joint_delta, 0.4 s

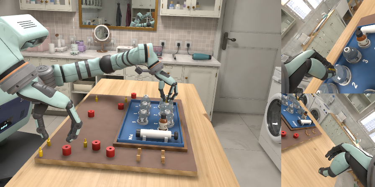R joints 132 102 -77 106 134 -96 50, 524 -331 189, 0 0 -100, 97 26 0, 35, tips 13 16 104, 18 63 105, 3 63 105. L joints 109 59 -58 79 99 -90 60, 711 170 100, 6 -1 -100, -98 20 -6, 5, tips 13 -26 105, 18 -42 105, 3 -45 104. Torso joints 94. Base. Camera 751 -708 425, -16 93 -33, 98 18 4

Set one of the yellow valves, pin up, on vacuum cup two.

R500500500500500500500499t500500500i500499500m500500500 L499499500500498502500502t501502500i500498500m500498500 B500500500
